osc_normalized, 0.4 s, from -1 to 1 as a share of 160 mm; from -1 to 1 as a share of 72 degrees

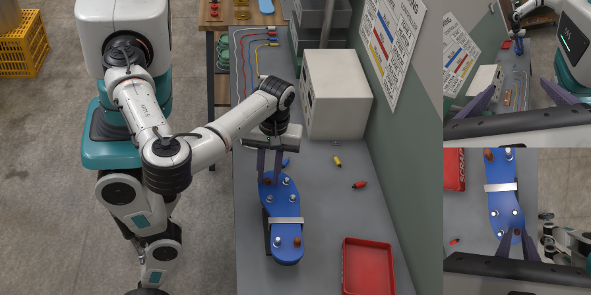R 365 -340 95, 0 0 -100, -96 28 0, 25. L 318 174 362, 18 -73 -66, -98 -14 -12, 128. Base. Camera 185 -1132 956, 6 73 -69, 100 -8 0

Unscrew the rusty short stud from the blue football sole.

[-0.003, -0.002, 0.001, -0.001, -0.003, -0.175, 0.61, 0.000, 0.000, 0.000, 0.000, 0.000, 0.000, -1.00, 0.000, 0.000, 0.000]
